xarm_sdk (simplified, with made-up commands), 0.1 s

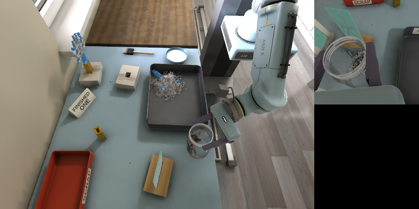R 669 -385 175, 31 -89 -33, -95 -30 -5, 61. Base. Camera 865 -498 614, -51 0 -86, -2 100 1
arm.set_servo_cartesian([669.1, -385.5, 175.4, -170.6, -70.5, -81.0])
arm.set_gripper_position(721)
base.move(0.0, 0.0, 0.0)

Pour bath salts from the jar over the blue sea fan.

arm.set_servo_cartesian([695.4, -387.1, 154.3, -179.8, -76.2, -67.4])
arm.set_gripper_position(615)
